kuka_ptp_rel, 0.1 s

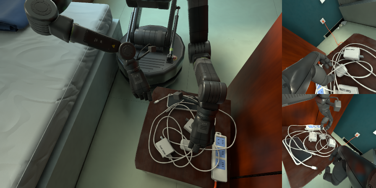R joints 117 9 -120 105 27 -48 107, 533 109 492, -2 22 -98, 89 45 9, 11, tips 18 28 107, 18 65 107, 6 43 74, -10 40 66, -21 39 60. L joints 57 13 4 88 13 -79 -9, 697 320 489, 0 5 -100, -100 5 0, 26, tips 15 -27 124, 24 -68 125, 6 -68 126, -10 -40 66, -22 -39 60. Torso joints 17. Camera 887 205 1147, -47 -18 -87, -22 97 -8

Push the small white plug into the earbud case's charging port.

R: PTP_REL {A1 -1.25, A2 -3.16, A3 0.81, A4 -2.65, A5 2.84, A6 -3.27, A7 -3.42}
R: GRIP(11.1)
L: PTP_REL {A1 -0.07, A2 -0.02, A3 -0.01, A4 -0.23, A5 -0.02, A6 0.27, A7 -0.04}
L: GRIP(25.8)
